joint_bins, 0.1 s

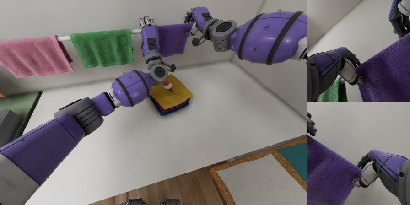R joints 125 41 -110 80 -20 -26 122, 769 -160 1097, 76 21 -62, 60 15 79, 38, tips 15 21 124, 21 74 125, 4 73 125, -13 74 121. L joints 83 8 -66 71 -71 -70 98, 720 25 1099, 96 26 -9, -8 -2 -100, 38, tips 15 -21 124, 21 -73 126, 4 -73 126, -13 -74 121. Torso joints 415. Base. Head 0 52. Camera 167 0 1289, 62 0 -78, 0 -100 0

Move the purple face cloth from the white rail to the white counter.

128 128 128 128 128 128 128 76 128 129 128 128 127 128 128 127 128 128 127 128 128 128 128 128 128 128 128 71 128 127 128 128 129 128 128 129 128 128 129 128 128 128 128 128 128 128
